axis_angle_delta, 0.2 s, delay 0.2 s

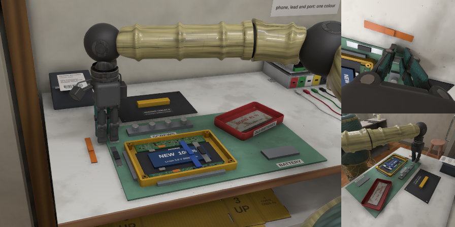R 765 153 26, 0 1 -100, 100 1 0, 19. Camera -31 285 513, 82 -31 -47, -33 -94 5

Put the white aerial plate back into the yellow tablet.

position: -2.2 -2.2 3.3; gripper: 1.1
